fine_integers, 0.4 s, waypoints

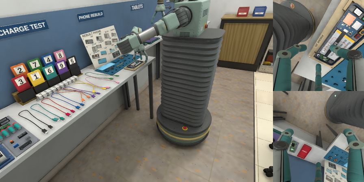R 379 -247 1081, 0 0 -100, 0 100 0, 142, tips 0 -82 147, 71 41 147, -71 41 147. L 368 164 835, -5 -9 -99, 49 86 -11, 73, tips 0 43 146, 39 -23 147, -39 -23 147. Base. Camera -298 1200 1310, 49 -68 -54, -84 -54 -8
37945,-24696,108103,-2,-31398,-18,14210,0,-8182,14668,7070,4081,14674,-7070,4080,14674,36802,16417,83491,-8009,-30074,1638,7279,0,4340,14613,3860,-2272,14672,-3891,-2258,14657,0,0,0

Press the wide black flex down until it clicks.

37995,-24649,108138,1,-31398,0,14210,0,-8180,14669,7068,4079,14675,-7068,4079,14675,36843,16440,84430,-8044,-29955,2084,7510,0,4601,14686,3865,-2300,14733,-3934,-2285,14678,11,4,3
